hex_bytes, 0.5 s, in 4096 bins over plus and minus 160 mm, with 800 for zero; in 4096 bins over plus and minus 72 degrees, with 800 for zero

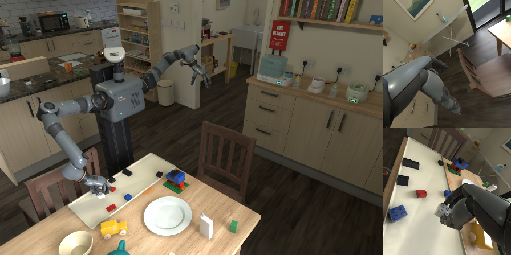R -482 1018 1001, 0 100 1, 95 0 30, 25, tips 16 26 123, 25 68 124, 6 68 124, -13 42 57. L 60 674 1667, 1 100 0, -91 1 42, 96, tips 17 13 122, 29 -106 123, 6 -107 125, -18 -107 121. Base. Camera 1106, 0 52 85, 100 0 0

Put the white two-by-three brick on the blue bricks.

8CDD9A6CD7F97FD6E8E40800800800800800800800800800800800800800800800800800800000800800800800800800800800800800800800800800800
